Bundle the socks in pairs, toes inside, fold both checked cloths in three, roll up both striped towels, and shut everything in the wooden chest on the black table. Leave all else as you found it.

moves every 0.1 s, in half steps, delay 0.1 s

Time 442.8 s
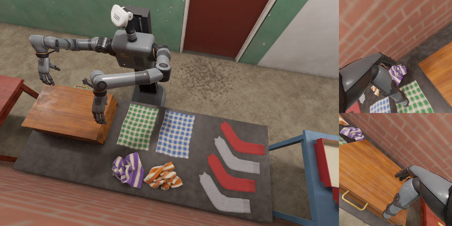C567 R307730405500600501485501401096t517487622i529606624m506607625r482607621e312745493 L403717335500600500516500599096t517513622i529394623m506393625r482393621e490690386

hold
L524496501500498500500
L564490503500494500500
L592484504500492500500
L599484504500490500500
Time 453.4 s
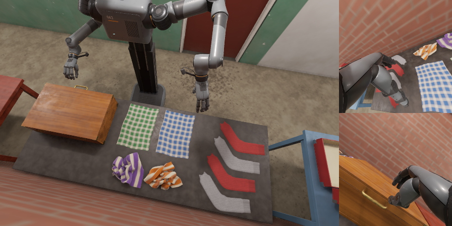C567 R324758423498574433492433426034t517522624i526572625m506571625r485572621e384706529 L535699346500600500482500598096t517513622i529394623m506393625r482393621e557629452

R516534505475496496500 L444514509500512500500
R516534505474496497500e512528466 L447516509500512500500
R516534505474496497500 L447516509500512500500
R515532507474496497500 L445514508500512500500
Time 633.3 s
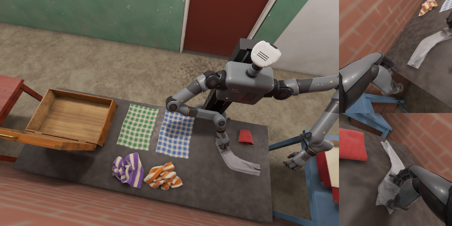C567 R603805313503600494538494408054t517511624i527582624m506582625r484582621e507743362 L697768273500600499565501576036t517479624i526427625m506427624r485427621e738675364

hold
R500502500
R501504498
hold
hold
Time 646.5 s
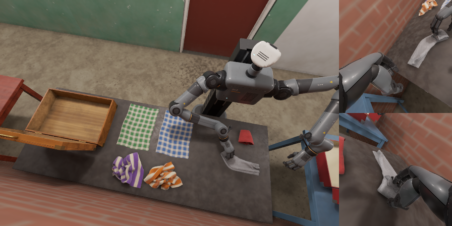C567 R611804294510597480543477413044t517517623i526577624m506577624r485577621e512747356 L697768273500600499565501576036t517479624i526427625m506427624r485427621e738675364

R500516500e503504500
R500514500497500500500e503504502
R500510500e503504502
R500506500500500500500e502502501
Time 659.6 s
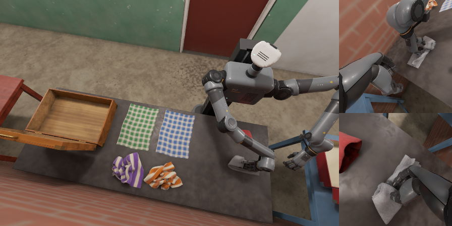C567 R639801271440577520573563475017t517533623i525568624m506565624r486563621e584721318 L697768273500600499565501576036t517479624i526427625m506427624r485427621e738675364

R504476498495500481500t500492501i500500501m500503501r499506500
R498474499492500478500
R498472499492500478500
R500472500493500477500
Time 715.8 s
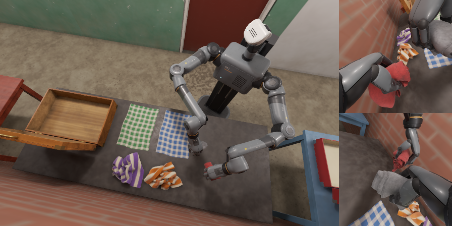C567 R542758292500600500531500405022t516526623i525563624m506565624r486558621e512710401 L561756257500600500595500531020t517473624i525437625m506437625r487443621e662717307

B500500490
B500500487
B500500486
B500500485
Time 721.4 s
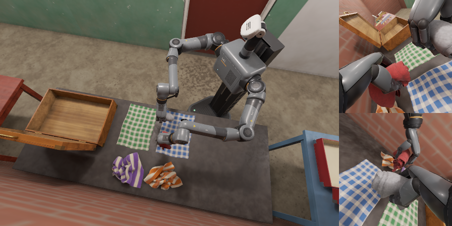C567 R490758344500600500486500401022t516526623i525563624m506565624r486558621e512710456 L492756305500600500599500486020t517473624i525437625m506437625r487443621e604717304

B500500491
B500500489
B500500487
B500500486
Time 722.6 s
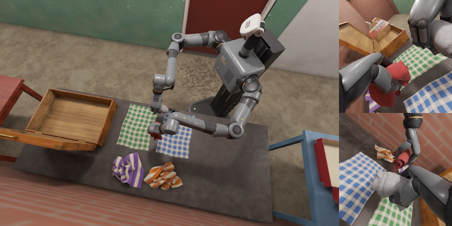C567 R481758362500600500474500403022t516526623i525563624m506565624r486558621e516710470 L478756322500600500597500474020t517473624i525437625m506437625r487443621e589717308

B500500489
B500500492
B500500494
B500500497
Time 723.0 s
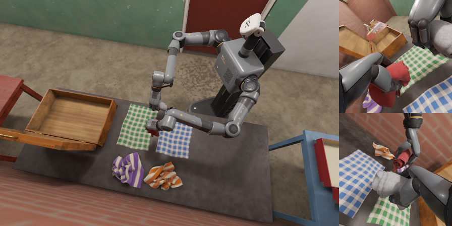C567 R479758366500600500471500404022t516526623i525563624m506565624r486558621e517710473 L474756327500600500596500471020t517473624i525437625m506437625r487443621e586717309

B500500496
B500500489
B500500475
R499500504 L499498504 B500500460
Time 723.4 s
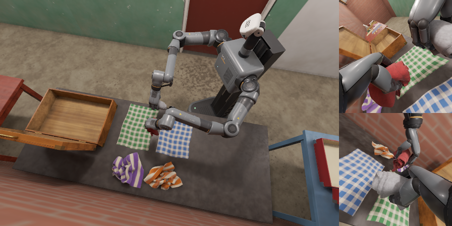C567 R477758369500600500469500405022t516526623i525563624m506565624r486558621e519710477 L472756330500600500595500469019t517473624i525437625m506437625r487443621e582717311

L497498508 B500500446
B500500436
R499498504 B500500430
R500498503 L502500501 B500500427
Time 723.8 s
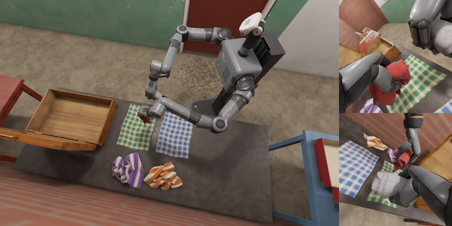C567 R469758396500600500454500411022t516526623i525563624m506565624r486558621e529710496 L458756358500600500589500454019t517473624i525437625m506437625r487443621e561717322

B500500426
L502498501 B500500429
B500500434
B500500442
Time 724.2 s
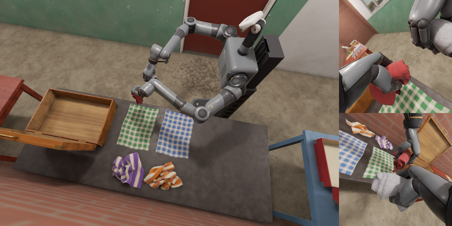C567 R466758431500600500436500423021t516526623i525563624m506565624r486558621e545710516 L447756397500600500577500436019t517473624i525437625m506437625r487443621e540717338

B500500453
R501498496 L501500496 B500500468
B500500483
R499500494 L501500493 B502500495
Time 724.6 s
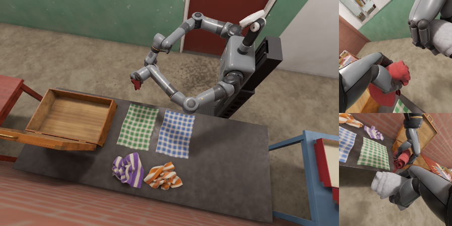C567 R467758452500600499427500432021t516526623i525563624m506565624r486558621e555710524 L444755420500600500568499426019t517473624i525437625m506437625r487443621e530717348

R499500494 B507500500
B515500501
L496502502 B524500501
B533500500
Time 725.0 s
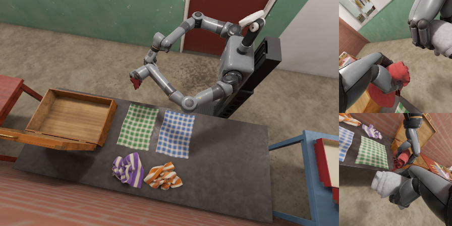C567 R464757452500600500426500432021t516526623i525563624m506565624r486558621e549710525 L440755420500600500568500426019t517473624i525437625m506437625r487443621e525717349

B541500500
B547500500
B553500500
B558500500
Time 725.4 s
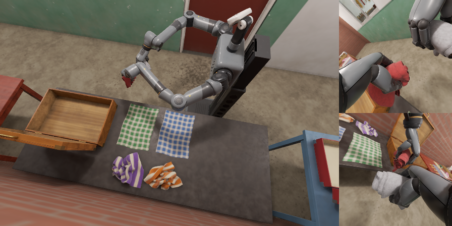C567 R445757456500600500426500432021t516526623i525563624m506565624r486558621e530710529 L422755424500600500568500426019t517473624i525437625m506437625r487443621e505717353

B560500500
B563500500
B565500500
B565500500
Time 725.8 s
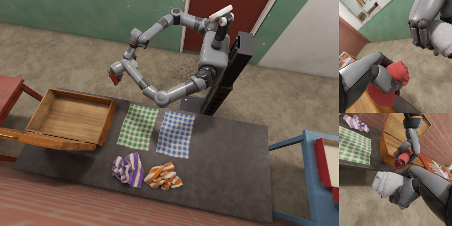C567 R419758462500600500426500432021t516526623i525563624m506565624r486558621e503710535 L396755430500600500568500426019t517473624i525437625m506437625r487443621e479717359

B563500500
B561500500
B557500500
B551500501
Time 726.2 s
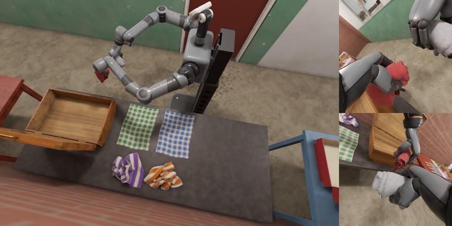C567 R393758468500600500426500432021t516526623i525563624m506565624r486558621e478710540 L369756436500600500568500426019t517473624i525437625m506437625r487443621e454717364

B545500501
B539500500
B531500500
B522500500
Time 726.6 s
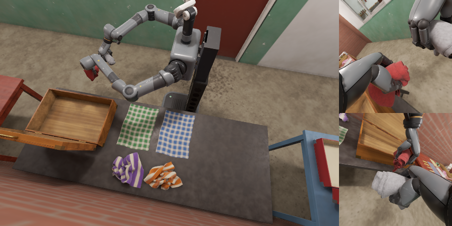C567 R375758471501600500426500432021t516527623i525563624m506565624r486558621e461710544 L351756439501600500568500426019t517473624i525437625m506437625r487443621e437717368

B513500500
hold
B501500500
B501500500
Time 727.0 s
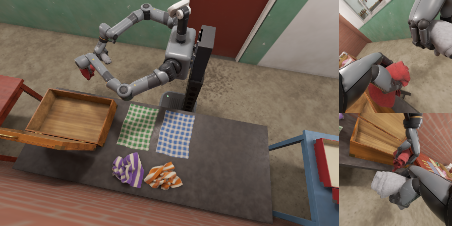C567 R370758472501600500426500432021t516526623i525563624m506565624r486558621e458710544 L346756440501600500568499426019t517473624i525437625m506437625r487443621e434717369

hold
B502500500
B503500500
B504500500
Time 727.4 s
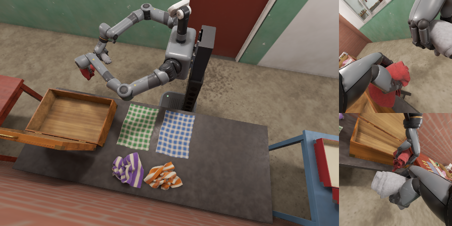C567 R369758472500600500426500432021t516526623i525563624m506565624r486558621e457710545 L346756441500600500568500426019t517473624i525437625m506437625r487443621e433717369

B504500500
B505500500
B505500500
B506500500
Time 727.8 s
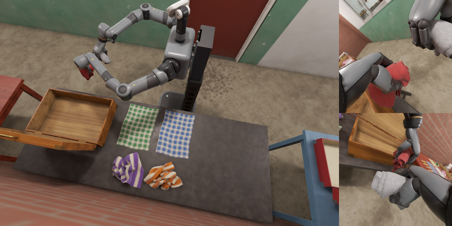C567 R368758473500600500426500432021t516526623i525563624m506565624r486558621e455710545 L344755441500600500568500426019t517473624i525437625m506437625r487443621e431717369

B506500500
B507500500
B507500500
B508500500
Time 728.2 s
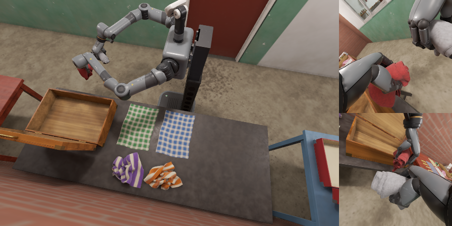C567 R365758473500600500426500432021t516527623i525563624m506565624r486558621e452710546 L341755441500600500568500426019t517473624i525437625m506437625r487443621e428717370

B508500500
B509500500
B509500500
B510500500
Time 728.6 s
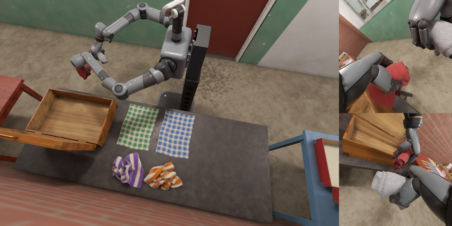C567 R361758474500600500426500432021t516526623i525563624m506565624r486558621e448710546 L338755442500600500568500426019t517473624i525437625m506437625r487443621e424717371

B510500500
B510500500
B510500500
B511500500
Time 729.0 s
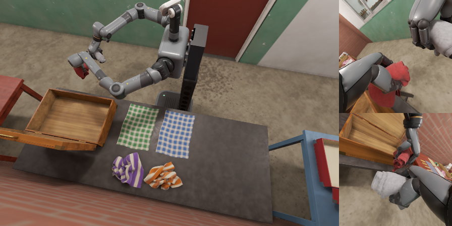C567 R357758475500600500426500432021t516527623i525563624m506565624r486558621e444710547 L334756443500600500568500426019t517473624i525437625m506437625r487443621e420717372

B511500500
B511500500
B511500500
B511500500
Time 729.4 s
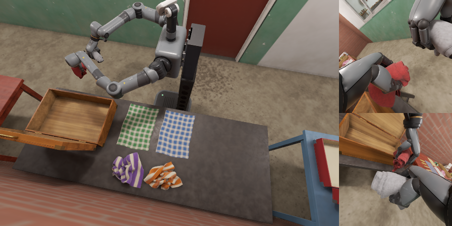C567 R352758476500600500426500432021t516526623i525563624m506565624r486558621e439710548 L329756444500600500568500426019t517473624i525437625m506437625r487443621e415717372

B511500500
B511500500
B511500500
B511500500
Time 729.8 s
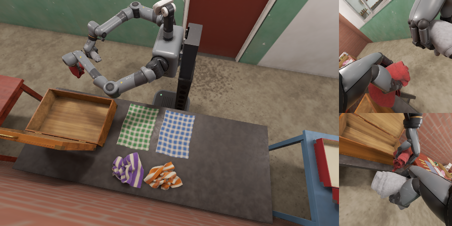C567 R348758477500600500426500432021t516526623i525563624m506565624r486558621e435710549 L324755445500600500568500426019t517473624i525437625m506437625r487443621e411717373

B511500500
B511500500
B511500500
B510500500
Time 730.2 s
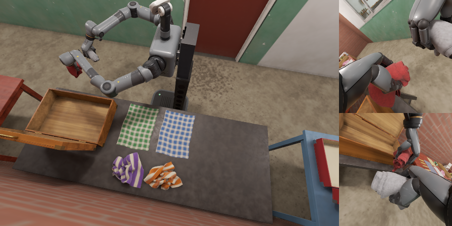C567 R343758478500600500426500432021t516526623i525563624m506565624r486558621e430710550 L320756446500600500568500426019t517473624i525437625m506437625r487443621e406717374

B510500500
B510500500
B509500500
B509500500
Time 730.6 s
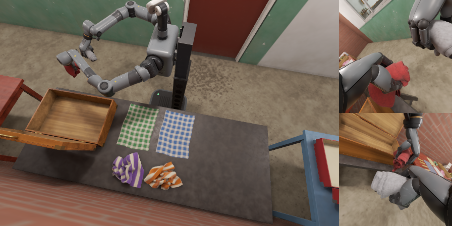C567 R339758479500600500426500432021t516527623i525563624m506565624r486558621e426710551 L315755447500600500568500426019t517473624i525437625m506437625r487443621e402717375

B509500500
B508500500
B507500500
B507500500
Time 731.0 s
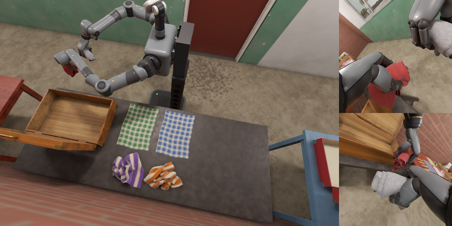C567 R335758480500600500426500432021t516526623i525563624m506565624r486558621e423710552 L312756448500600500568500426019t517473624i525437625m506437625r487443621e399717376

B507500500
B507500500
B506500500
B505500500
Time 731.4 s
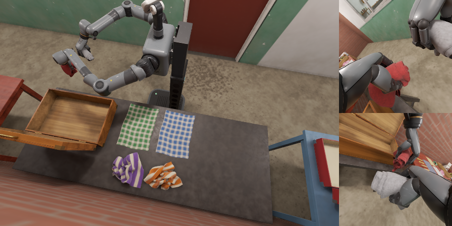C567 R333758480500600500426500432021t516526623i525563624m506565624r486558621e420710552 L309756448500600500568500426019t517473624i525437625m506437625r487443621e396717377

B505500500
B504500500
B503500500
B503500500
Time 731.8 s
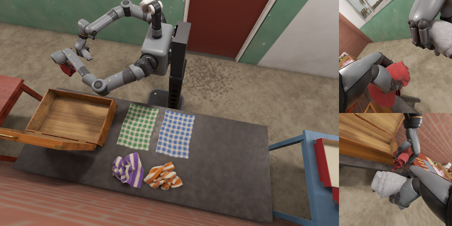C567 R331758481500600500426500432021t516526623i525563624m506565624r486558621e418710553 L307756449500600500568500426019t517473624i525437625m506437625r487443621e394717377

hold
B501500500
hold
B501500500
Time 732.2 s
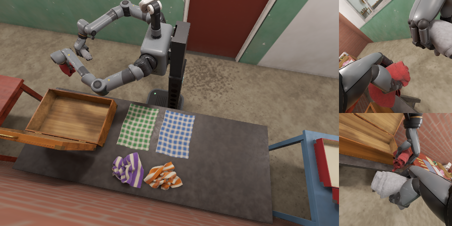C567 R330758481500600500426500432021t516526623i525563624m506565624r486558621e417710553 L306756449500600500568500426019t517473624i525437625m506437625r487443621e393717377

B502500500
B503500500
R500500500 B504500500
B505500500
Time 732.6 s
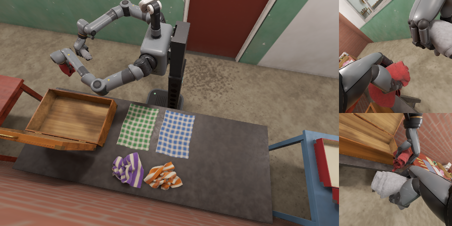C567 R329758481500600500426500432021t516526623i525563624m506565624r486558621e416710553 L306755449500600500568500426019t517473624i525437625m506437625r487443621e392717377

B507500500
B508500500
L500500500 B509500500
B510500500
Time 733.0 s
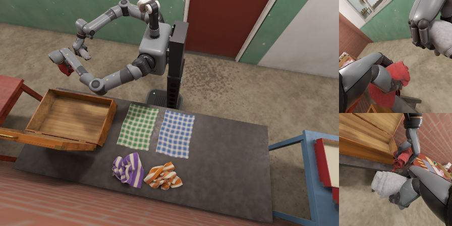C567 R326758481500600500426500432021t516526623i525563624m506565624r486558621e413710554 L303755450500600500568500426019t517473624i525437625m506437625r487443621e389717378

B510500500
B510500500
B510500500
B511500500
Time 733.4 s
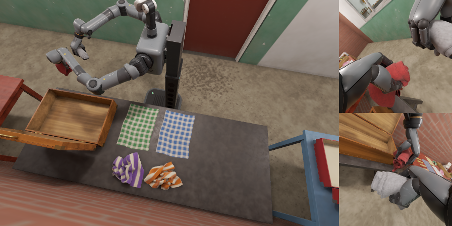C567 R322758482500600500426500432021t516526623i525563624m506565624r486558621e409710555 L298756451500600500568500426019t517473624i525437625m506437625r487443621e385717379

B510500500
B509500500
B508500500
B507500500
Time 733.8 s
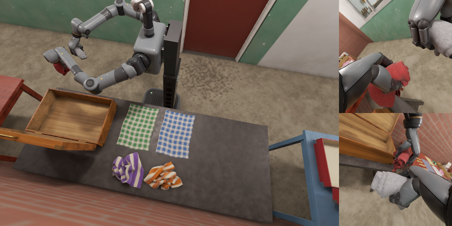C567 R318758483500600500426500432021t516526623i525563624m506565624r486558621e405710556 L294756451500600500568500426019t517473624i525437625m506437625r487443621e381717380

B505500500
B504500500
hold
hold
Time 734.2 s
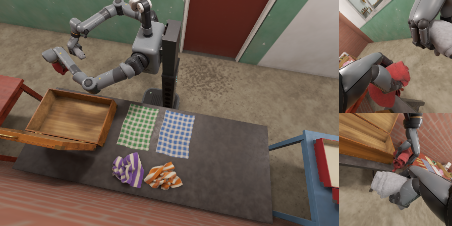C567 R316758484500600500426500432021t516526623i525563624m506565624r486558621e403710556 L292756452500600500568500426019t517473624i525437625m506437625r487443621e379717380

B501500500
B503500500
B504500500
B505500500
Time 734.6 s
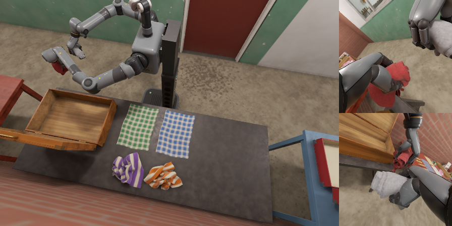C567 R315757484500600500426500432021t516526623i525563624m506565624r486558621e402710556 L292755452500600500568500426019t517473624i525437625m506437625r487443621e378717380

B506500500
B508500500
B509500500
B510500500
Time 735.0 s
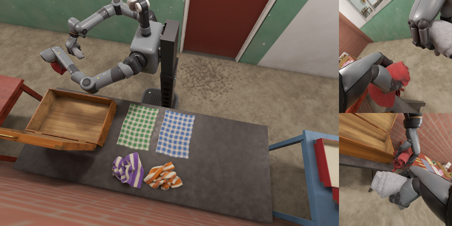C567 R312757484500600500426500432021t516526623i525563624m506565624r486558621e399710557 L289755453500600500568500426019t517473624i525437625m506437625r487443621e375717381

B510500500
B510500500
B510500500
B510500500
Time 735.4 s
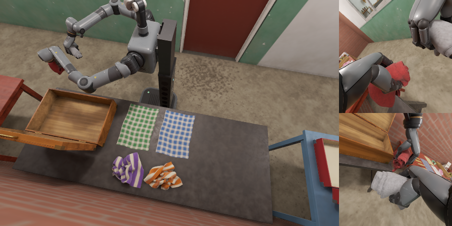C567 R308758485500600500426500432021t516526623i525563624m506565624r486558621e395710558 L284756454500600500568500426019t517473624i525437625m506437625r487443621e371717382

B510500500
B509500500
B508500500
B507500500
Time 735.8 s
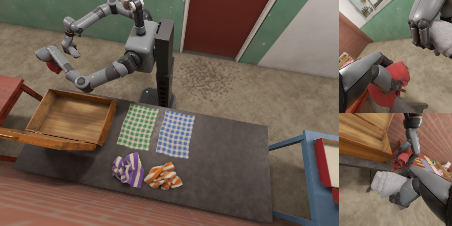C567 R304758486500600500426500432021t516526623i525563624m506565624r486558621e391710559 L280756454500600500568500426019t517473624i525437625m506437625r487443621e367717383

B506500500
B504500500
hold
hold
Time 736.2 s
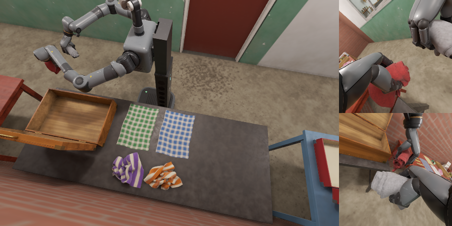C567 R302758487500600500426500432021t516526623i525563624m506565624r486558621e389710559 L278756455500600500568500426019t517473624i525437625m506437625r487443621e365717383

B502500500
B504500500
B505500500
B507500500
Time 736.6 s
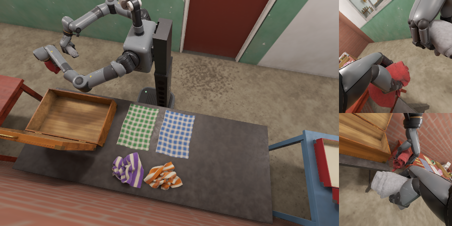C567 R301757487500600500426500432021t516526623i525563624m506565624r486558621e388710559 L277755455500600500568500426019t517473624i525437625m506437625r487443621e364717383

B509500500
B510500500
B509500500
B509500500
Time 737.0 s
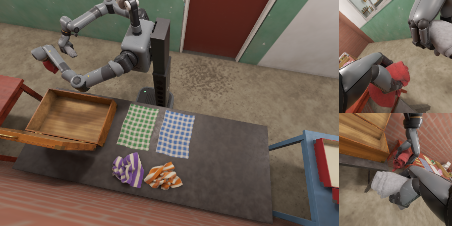C567 R297758488500600500426500432021t516527623i525563624m506565624r486558621e384710560 L274756456500600500568500426019t517473624i525437625m506437625r487443621e360717384

B509500500
B508500500
B506500500
hold
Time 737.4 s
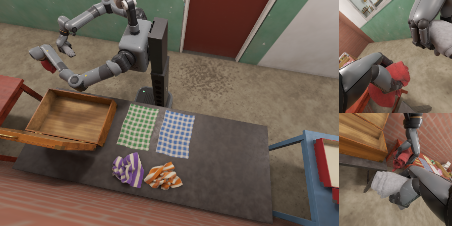C567 R294758488500600500426500432021t516526623i525563624m506565624r486558621e381710561 L270756457500600500568500426019t517473624i525437625m506437625r487443621e357717385

hold
hold
hold
hold
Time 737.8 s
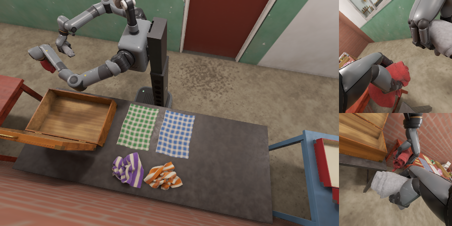C567 R293757488500600500426500432021t516526623i525563624m506565624r486558621e381710561 L270755457500600500568500426019t517473624i525437625m506437625r487443621e357717385

hold
B501500501
B501500503
B502500505
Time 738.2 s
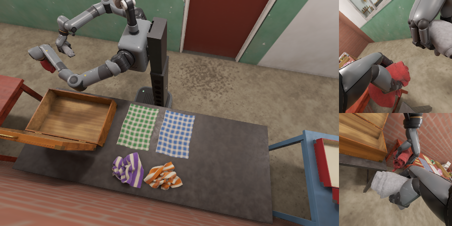C567 R293758488500600500427500432021t516526623i525563624m506565624r486558621e380710561 L270755457500600500568500426019t517473624i525437625m506437625r487443621e357717385

B503500507
B503500508
B504500510
B504500511
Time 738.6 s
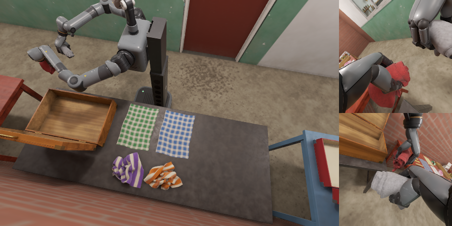C567 R291758485500600500428500431021t516526623i525563624m506565624r486558621e377710559 L269756453500600500569500428019t517473624i525437625m506437625r487443621e357717383

B505500513
B505500513
B506500515
B507500515
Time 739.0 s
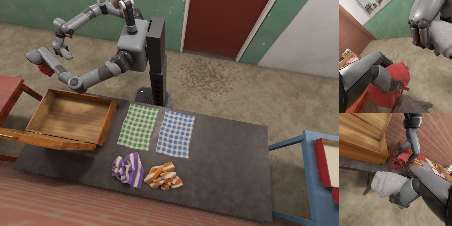C567 R289758480500600500431500428021t516526623i525563624m506565624r486558621e371710557 L267755446500600500572500431019t517473624i525437625m506437625r487443621e358717379

B507500516
B507500517
B507500518
B507500518
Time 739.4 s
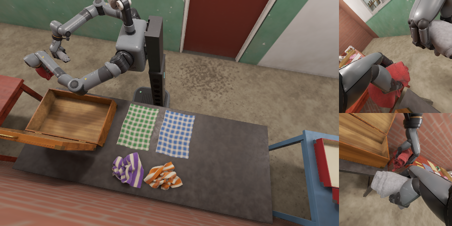C567 R285758472500600500434500425021t516527623i525563624m506565624r486558621e363710553 L265756438500600500575500434019t517473624i525437625m506437625r487443621e360717375

B507500517
B507500517
B507500517
B507500518
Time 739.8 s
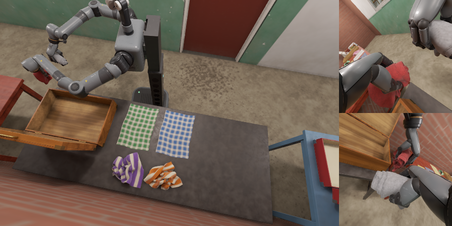C567 R282758464500600500438500421021t516527623i525563624m506565624r486558621e356710548 L264756429500600500579500438019t517473624i525437625m506437625r487443621e362717371

B507500517
B507500516
B506500514
B505500514
